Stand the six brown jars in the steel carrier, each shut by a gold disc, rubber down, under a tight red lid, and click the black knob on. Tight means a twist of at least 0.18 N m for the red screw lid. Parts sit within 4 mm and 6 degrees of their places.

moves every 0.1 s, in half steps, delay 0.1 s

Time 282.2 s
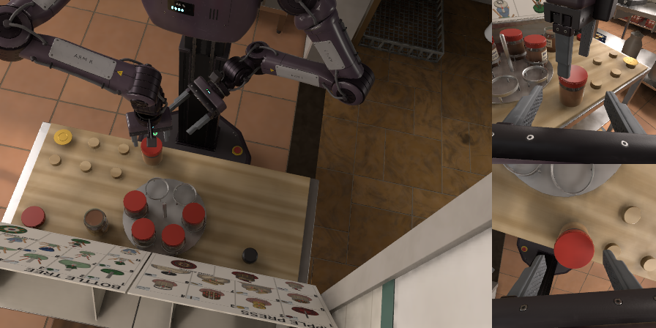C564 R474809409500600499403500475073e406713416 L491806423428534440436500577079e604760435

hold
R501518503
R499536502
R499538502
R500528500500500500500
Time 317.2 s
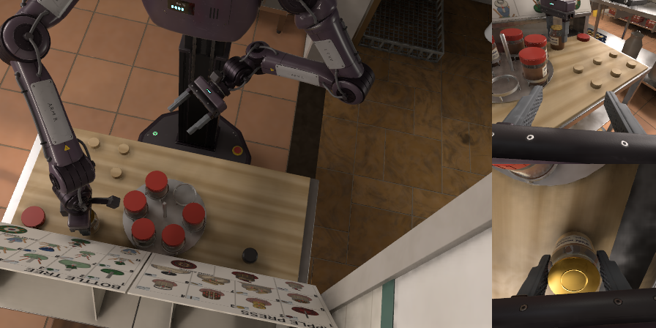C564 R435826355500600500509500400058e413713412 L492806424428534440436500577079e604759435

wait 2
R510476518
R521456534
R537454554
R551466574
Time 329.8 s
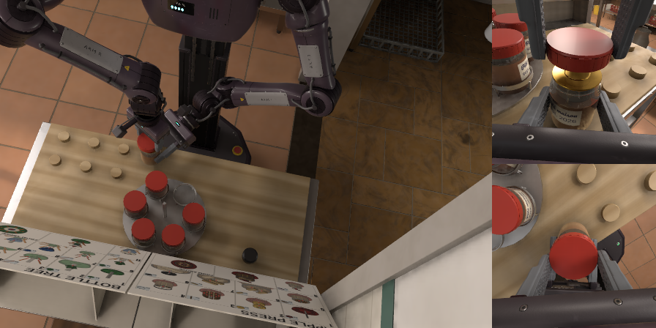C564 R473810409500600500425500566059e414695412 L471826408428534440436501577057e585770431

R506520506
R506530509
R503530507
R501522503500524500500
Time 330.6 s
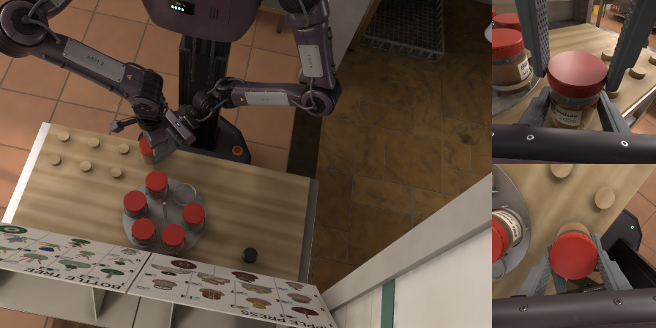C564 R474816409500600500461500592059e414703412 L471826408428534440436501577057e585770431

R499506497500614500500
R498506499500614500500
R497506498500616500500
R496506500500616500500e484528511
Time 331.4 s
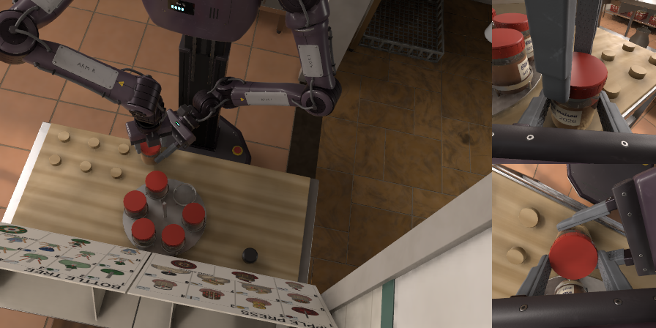C564 R473816407500600500597500525059e407716416 L471826408428534440436501577057e585769431

R494506506500614500500
R496506507500614500500
R496506507500614500500e496512507
R497506508500614500500e496500502
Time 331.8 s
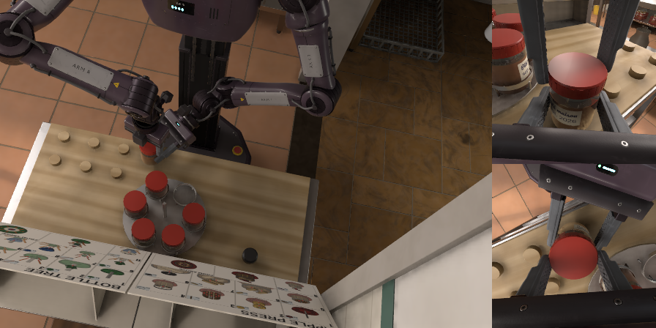C564 R472816408500600500583500444059e404721419 L471826408428534440436501577057e585770431

R499506509500614500500e497510505
R499506509500614500500e499504502
R501506510500616500500e500502500
R502506508500614500500e500502500
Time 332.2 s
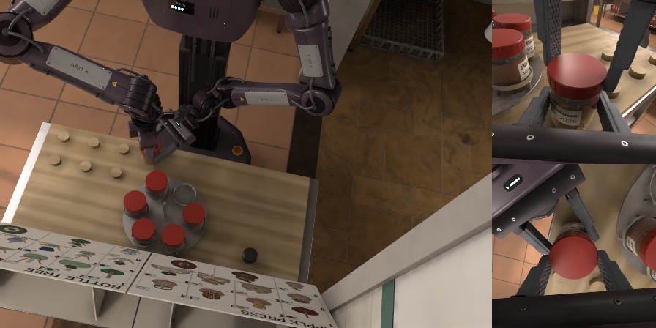C564 R471817409500600500511500401059e404721419 L471826408428534440436501577057e585769431

R502506508500614500500e503502499
R505506508500614500500
R505506508500614500500e504504498
R504506505500590500500e507494493
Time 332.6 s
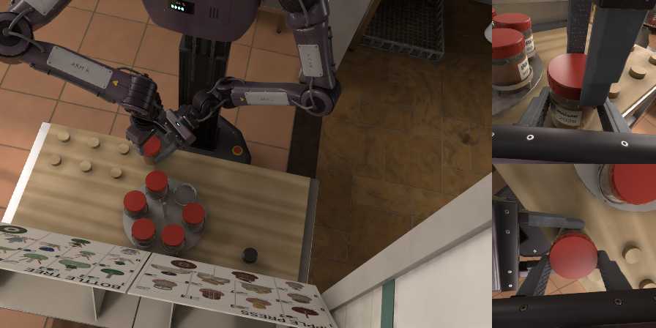C564 R472817410500600500432500426059e404722420 L471826408428534440436501577057e585769431

R502506504500544500500
hold
hold
R501504503500500500514
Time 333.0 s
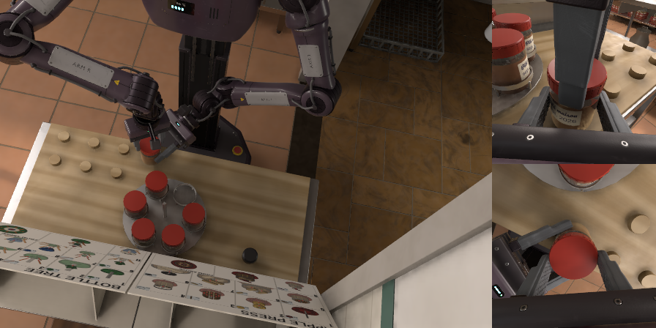C564 R472817410500600499409500460059e404721419 L471826408428534440436501577057e585770431

R501504503500500500509
hold
hold
hold
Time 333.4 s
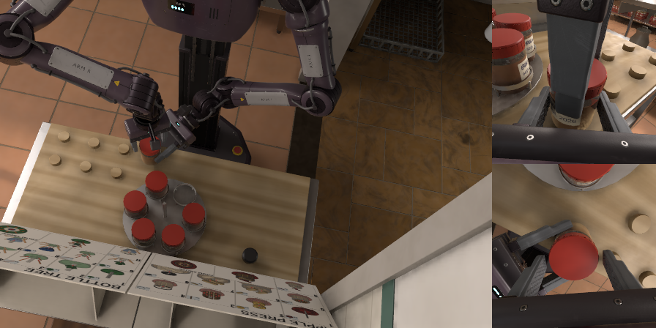C564 R472817410500600500409500460073e404721419 L471826408428534440436501577057e585770431

hold
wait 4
R499500502
hold
hold
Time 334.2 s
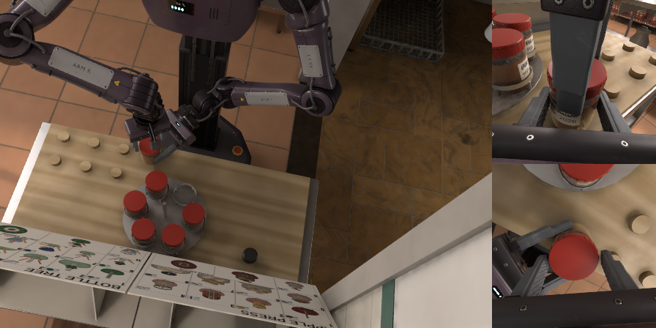C564 R472817410500600499409500460068e404721419 L471826408428534440436501577057e585770431

hold
R500500500500452500500
R500500500500404500500
R502498501500388500500e512476489
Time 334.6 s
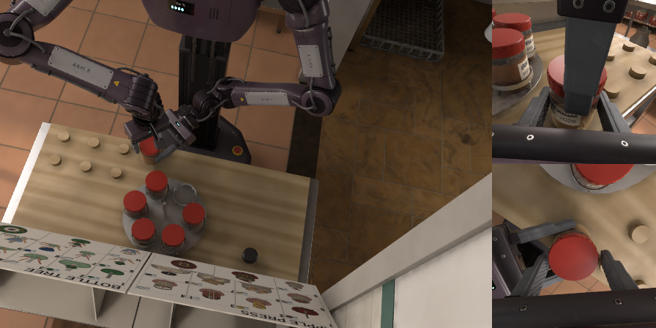C564 R472818410500600500421500438068e404721419 L471826408428534440436501577057e585770431

R502498501500388500500
R502498501500388500500e513468487
R502498501500386500500
R500498500500388500500
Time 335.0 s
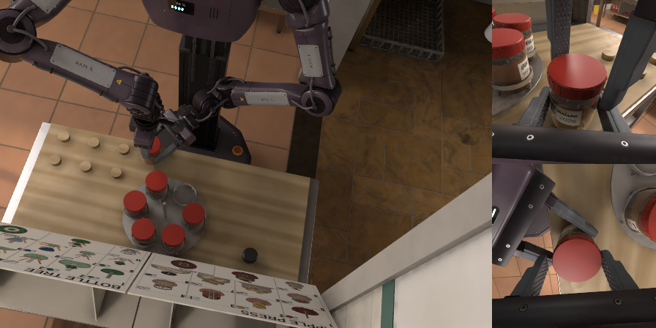C564 R472817410500600500495500400068e406715416 L471826408428534440436501577057e585769431

R499500502500388500500
R501498503500386500500e516472489
R501498503500386500500
R502498501500388500500e519470488
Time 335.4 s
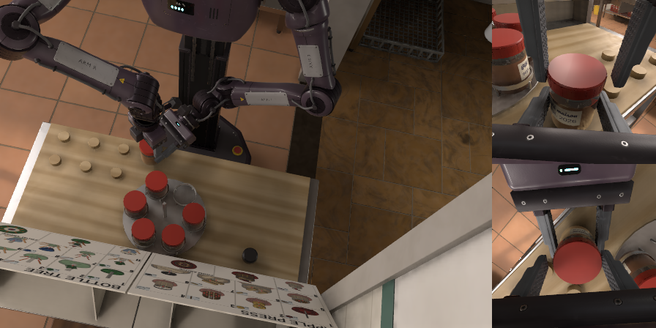C564 R472817410500600500573500431068e409709414 L471826408428534440436501577057e585770431

R500498500500388500500
R500498500498388499500
R502498501498388499500e507492497
R502498501500386500500e500500500
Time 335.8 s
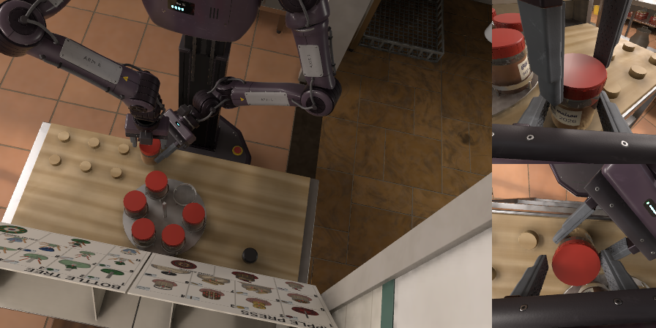C564 R472817410500600500600500509068e413703412 L471826408428534440436501577057e585769431

R500498500500386500500e500500500
R500498500500388500500e497506501
R502498501500388500500
R502500501500386500500e500500500
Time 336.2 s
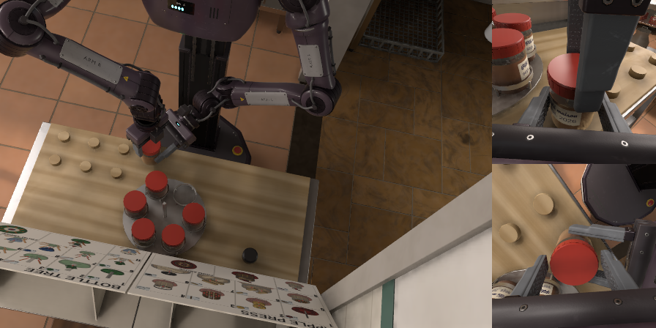C564 R472817409500600500558500581068e413703412 L471826408428534440436501577057e585769431

R500498500500386500500e500498500
R499498502500388500500e493502503
R502498501500388500500
R501500503500386500500
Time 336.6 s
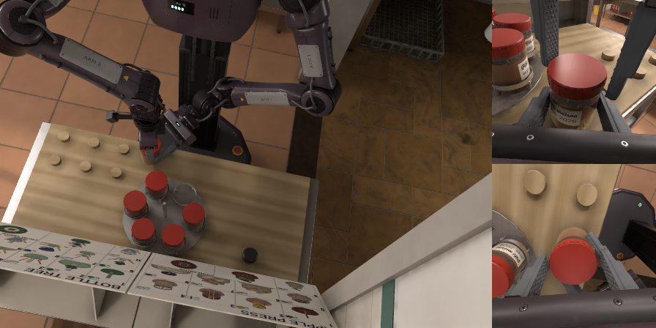C564 R472817409500600500477500597068e413703412 L471826408428534440436501577057e585769431

R500498500500394500500
R500498500500434500500
hold
hold
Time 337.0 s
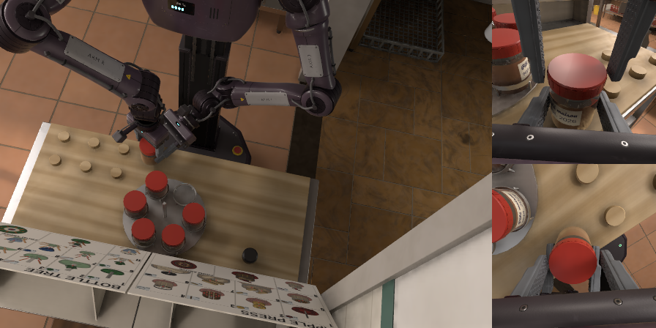C564 R472817409500600500425500566068e417698411 L471826408428534440436501577057e585769431

hold
R501500503500500500477
hold
hold
hold
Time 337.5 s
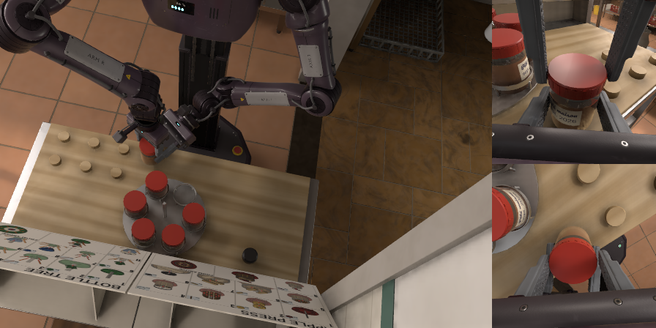C564 R472817409500600499424500566059e417698411 L471826408428534440436501577057e585769431

R498498503
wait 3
R498498503500548500500
R498498503500596500500
R498500503500612500500
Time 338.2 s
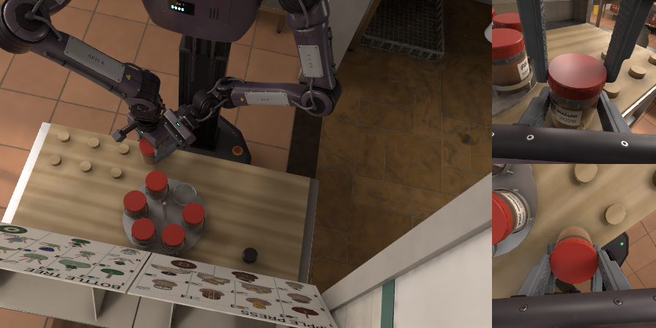C564 R472817409500600500434500575059e416699411 L471826408428534440436501577057e585770431

R499500502500614500500
R499500502500614500500
R499500502500612500500
R499500502500612500500
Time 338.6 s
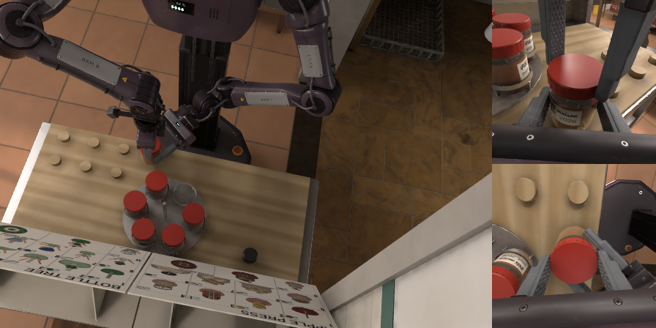C564 R472817409500600500514500599059e411707413 L471826408428534440436501577057e585769431

R499500502500614500500
R499500502500614500500
R499500502500614500500e488520509
R499500502500614500500
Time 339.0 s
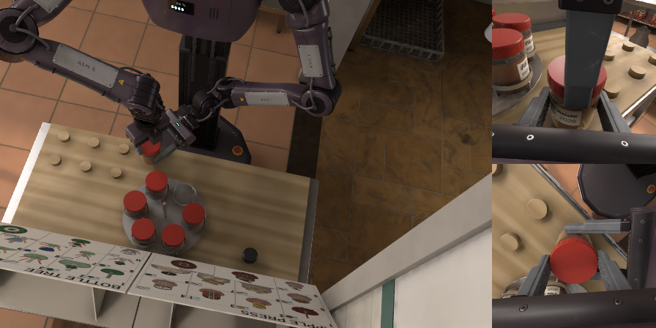C564 R472817409500600500584500554059e408714416 L471826408428534440436501577057e585769431

R499500502500612500500
R499500502500614500500
R499500502500614500500
R499500502500612500500e492518509
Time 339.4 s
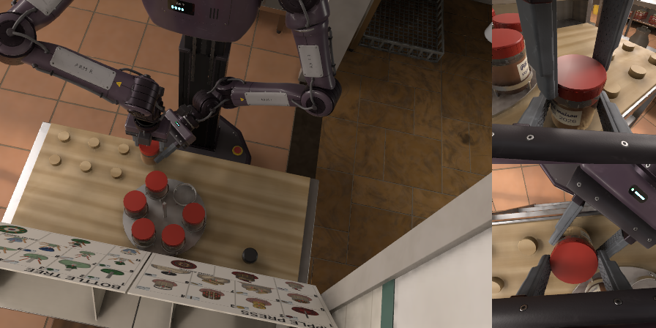C564 R472817409500600500596500471059e406719418 L471826408428534440436501577057e585769430

R499500502500612500500e497498501
R499500502500612500500
R499500502500614500500e496502502 L502500501502500501500
R496500502500614500500e501492498
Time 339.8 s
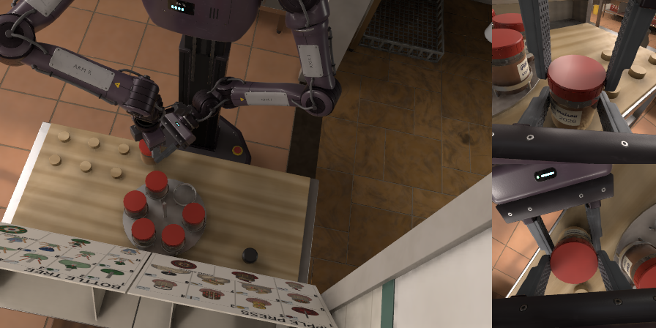C564 R473817409500600500542500409059e405722419 L471826408428534440436501577057e585769431

R498500503500612500500
R498500503500612500500e498506503
R498500503500612500500e501496498
R498500503500612500500
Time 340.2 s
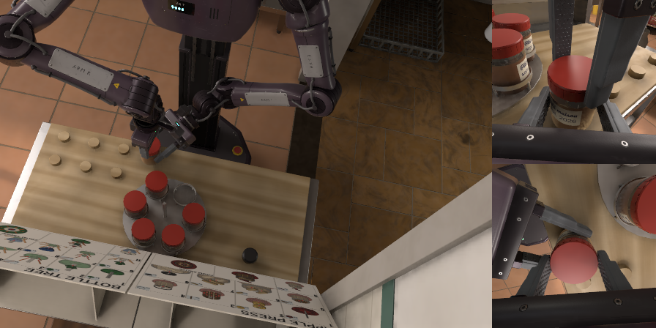C564 R473818409501600500458500409059e404722419 L471826408428534440436501577057e585769430

R498500503502606501500
R498500503502566501500
R500500500500526500500
hold
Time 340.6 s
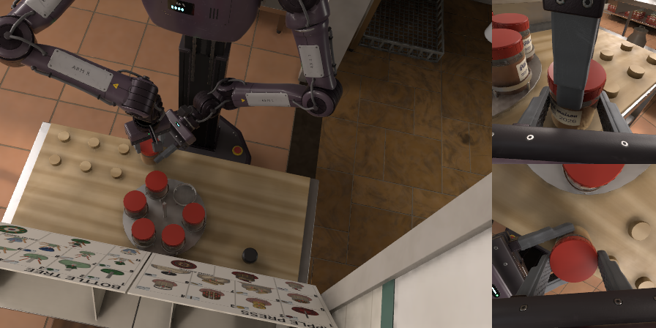C564 R472818409500600500410500456059e404724420 L471826408426534441438500578057e586769430

hold
L502500501500494500522
hold
hold
hold
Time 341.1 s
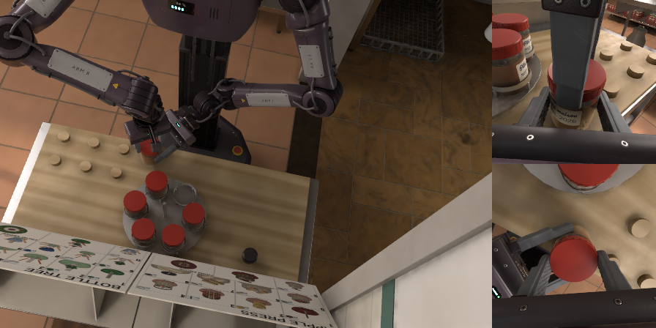C564 R472818409500600500409500458058e404725420 L471826408426534441438500578057e586769430

L502498501500496500500
hold
L499498502
hold
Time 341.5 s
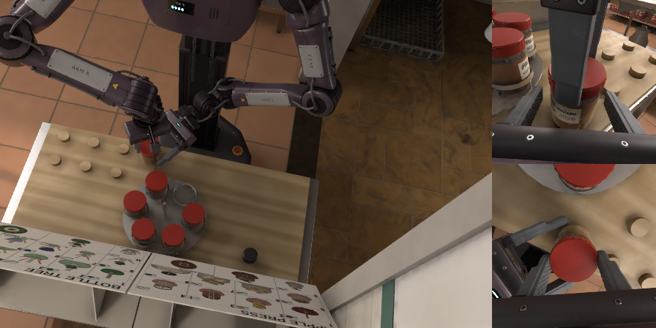C564 R472818409500600500408500460058e404725420 L471826408428534440436500577079e586769430

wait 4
L499498502
hold
hold
hold
R501496503e503486495 L524484522
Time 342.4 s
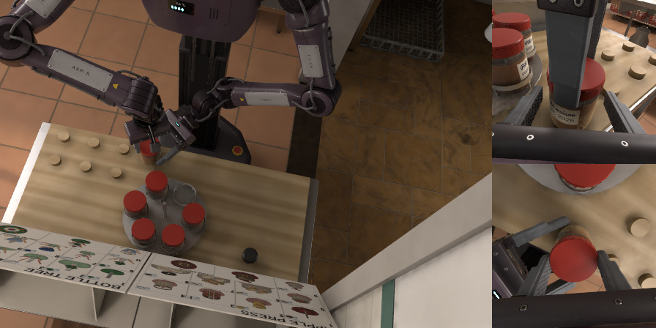C564 R472818409500600500409500460058e404725420 L471826408428534440436500577079e585769430

R501494503e505480492 L549468542
R502492504e505480492 L559458549
R503490502e504482493 L558448548
R502486501 L550434541
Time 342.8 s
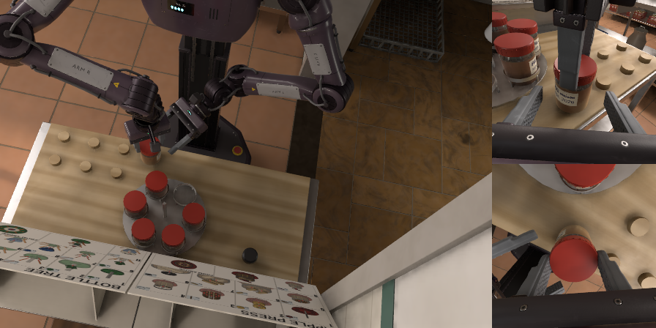C564 R472817409500600500409500459058e404721419 L481819416428535440436500577079e593766432

R499482502 L542428535e543472503
R497476501e499482497 L540426534e540472504
R499478502e501474494 L538432530
R501486503 L523458519
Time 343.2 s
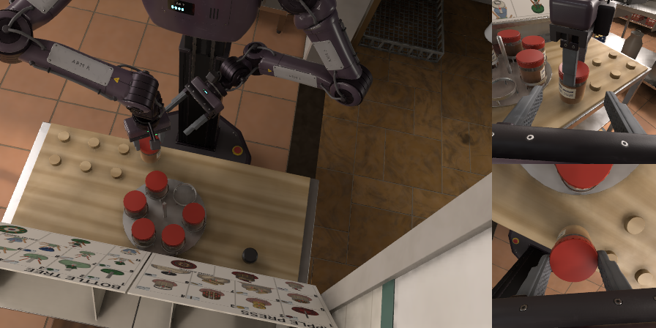C564 R472813409500600500409500460058e404718418 L490803423428535440436500577079e603760434

hold
hold
hold
hold
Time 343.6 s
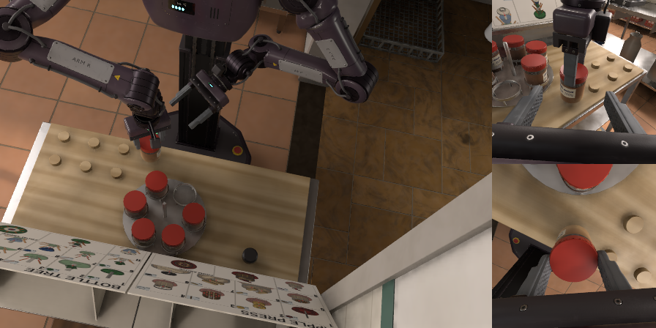C564 R472812409500600500409500460058e405716418 L492800425428534440436500577079e606758435

hold
L500500504
L499500506
hold
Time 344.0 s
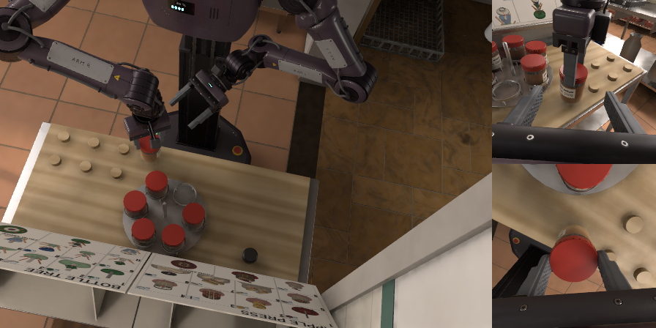C564 R472812409500600500409500460058e405716418 L492800425428534440436500577079e606758435

hold
hold
R530486490500494500500e530486478
R560474476500488500500e563472459
R571474462499484502500e571472457
